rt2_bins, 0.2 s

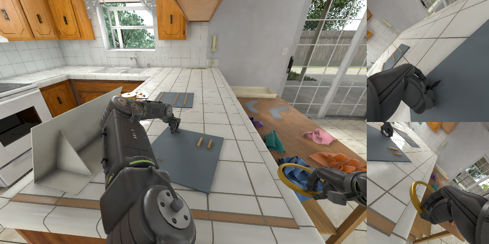R 498 242 110, 6 12 -99, 45 88 14, 5, tips 13 32 105, 20 49 105, 6 49 106, -8 34 49, -17 32 45. L 253 811 6, 0 0 -100, -63 -78 0, 5, tips 15 -26 90, 16 -50 92, 5 -37 56, -8 -34 50, -17 -32 45. Base. Head 73 29. Camera 80 91 477, 26 84 -48, 95 -30 0

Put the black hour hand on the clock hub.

0 128 128 128 128 128 128 255 128 128 128 128 128 128 128 128 128 128 128 128 128 128 128 128 128 128 128 128 128 255 128 128 128 128 128 128 128 128 128 128 128 128 128 128 128 128 128 128 128 128
